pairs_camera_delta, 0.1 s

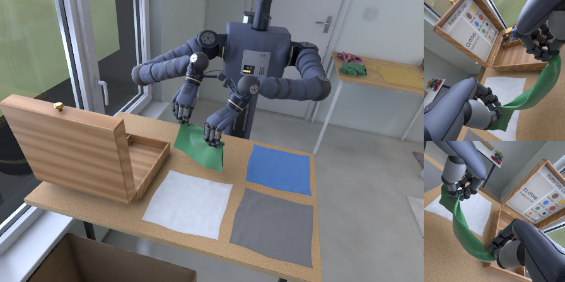R -93 -78 1091, -9 81 58, -40 50 -77, 0, tips 14 50 120, 19 56 126, 3 57 125, -13 50 122, -28 52 109. L 8 1 999, -7 83 55, 87 -22 45, 0, tips 16 -41 123, 22 -57 125, 4 -56 125, -13 -51 122, -27 -54 110. Base. Camera 1569, 9 -81 -58

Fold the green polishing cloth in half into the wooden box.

R: position x=+0 y=-1 z=-2 rotation rx=-0.4 ry=+3.7 rz=+2.6 thumb thumb_x=+4 thumb_y=+17 thumb_z=-9 index index_x=+1 index_y=-17 index_z=-7 middle middle_x=+1 middle_y=-7 middle_z=-3 ring ring_x=+0 ring_y=+0 ring_z=+0 little little_x=+0 little_y=+1 little_z=+0 | L: position x=-9 y=+5 z=-11 rotation rx=-0.9 ry=+3.6 rz=+2.7 thumb thumb_x=+0 thumb_y=-9 thumb_z=-3 index index_x=-1 index_y=+8 index_z=-3 middle middle_x=+0 middle_y=+2 middle_z=-1 ring ring_x=+0 ring_y=+0 ring_z=+0 little little_x=+0 little_y=+0 little_z=+0 | base forward=+0 left=+0 turn_left=+0.0
